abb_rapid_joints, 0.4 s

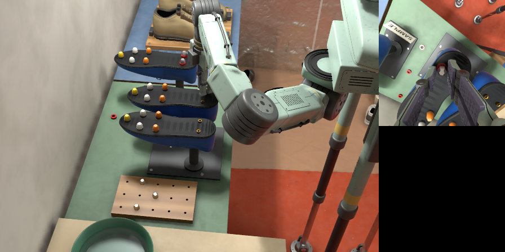R joints -58 111 67 127 -120 -94 -109, 555 -70 960, 0 0 -100, -58 81 0, 22. Torso joints 600. Base. Camera 467 1027 1869, 9 -71 -70, -99 -12 0
MoveAbsJ [-58.3,111.2,67.2,126.8,-120.5,-94.4,-109.4], vmax, fine, tool0;
g_MoveTo 21.7;
Set_torso [599.9];
Set_base [0.0,0.0,0.0];

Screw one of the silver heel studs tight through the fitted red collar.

MoveAbsJ [-58.2,110.9,66.9,126.7,-120.4,-94.9,-129.1], vmax, fine, tool0;
g_MoveTo 0.0;
Set_torso [598.7];
Set_base [-0.1,0.0,0.0];
